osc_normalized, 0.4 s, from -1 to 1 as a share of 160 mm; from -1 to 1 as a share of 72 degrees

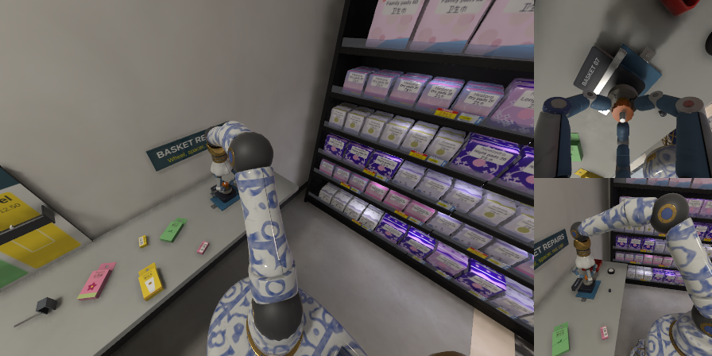R 552 -193 82, 1 0 -100, -99 -11 -1, 36, tips 0 -26 132, 22 13 133, -22 13 132. Base. Camera -1 91 650, 53 -53 -66, -71 -71 0

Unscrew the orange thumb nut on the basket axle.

[0.000, 0.000, 0.000, 0.000, 0.000, -0.023, 0.64, 0.000, 0.035, 0.000, -0.031, -0.024, 0.000, 0.027, -0.010, 0.001, 0.000, 0.000, 0.000]
